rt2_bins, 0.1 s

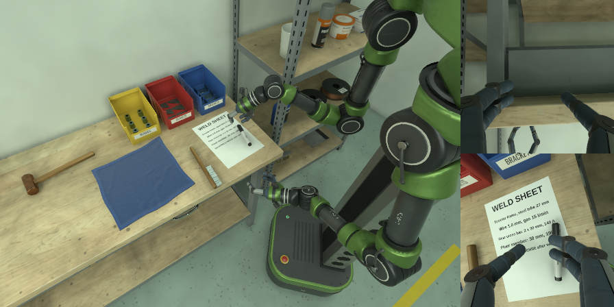R 509 -194 1002, 35 -17 -92, -79 -59 -19, 34, tips 0 -26 145, 12 25 147, -12 25 147. L 379 2 845, 69 -62 -38, 70 70 13, 70, tips 0 44 145, 12 -43 146, -12 -43 146. Camera 373 596 1781, 13 -60 -79, -98 -21 0

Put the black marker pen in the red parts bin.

0 123 128 127 129 138 127 186 128 128 128 128 128 128 128 128 128 128 128 128 128 128 128 113 128 128 128 128 128 128 128 128 128
